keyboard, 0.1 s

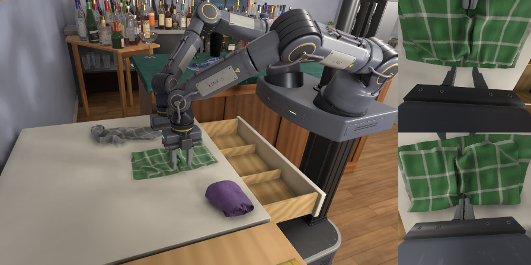R -87 503 784, 6 99 -16, -92 0 -39, 2. L -34 486 662, 0 100 0, 93 0 37, 38. Base. Camera 1301, 2 49 87, 100 -4 0

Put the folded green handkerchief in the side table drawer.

R> x2 L> f4 s1 i1 j1
